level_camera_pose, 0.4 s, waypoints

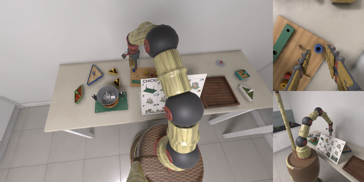R -21 797 645, 0 100 0, -54 0 84, 42. Camera 871, 0 89 46, 100 0 0
R495699411500600500446500584042

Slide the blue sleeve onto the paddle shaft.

R495709411
